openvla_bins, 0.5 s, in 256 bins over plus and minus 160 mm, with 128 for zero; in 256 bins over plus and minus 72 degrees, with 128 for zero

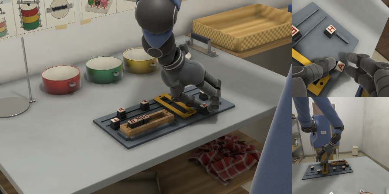R 154 14 1300, 48 55 69, 86 -13 -50, 19, tips 0 -21 176, 15 20 178, -15 20 178. Camera 1465, -2 -89 -45

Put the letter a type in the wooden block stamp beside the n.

127 127 128 128 128 128 13 128 131 128 128 125 127 128 125 128
